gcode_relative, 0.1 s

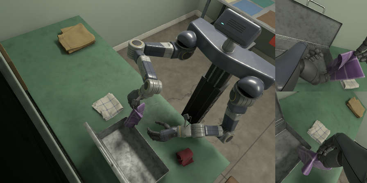R 507 -130 1104, -1 24 -97, 17 -96 -24, 0, tips 15 47 122, 21 58 126, 4 55 124, -13 52 122, -27 54 110. L 482 4 1056, 8 -88 -46, -100 -10 0, 51, tips 15 -14 124, 21 -80 126, 4 -80 125, -12 -81 121, -28 -83 109. Base. Camera 935 265 2041, -44 -40 -80, -77 63 10

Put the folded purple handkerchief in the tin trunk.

T2 G91 G1 X2.0 Y-5.4 Z0.9 A0.3 B0.1 C0.5 S51.7
